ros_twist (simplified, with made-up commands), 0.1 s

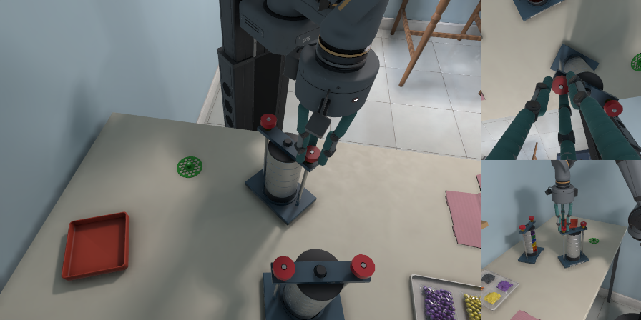R 454 -260 223, 0 -1 -100, -21 -98 1, 29. Base. Camera 668 -539 657, -50 30 -81, 54 84 -2

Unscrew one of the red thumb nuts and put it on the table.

twist: {linear: {x: 0.000, y: 0.000, z: 0.000}, angular: {x: 0.02, y: 0.01, z: 2.12}}
gripper: {position: 0.020}
cmd_vel: {linear: {x: 0.000, y: 0.000}, angular: {z: 0.00}}
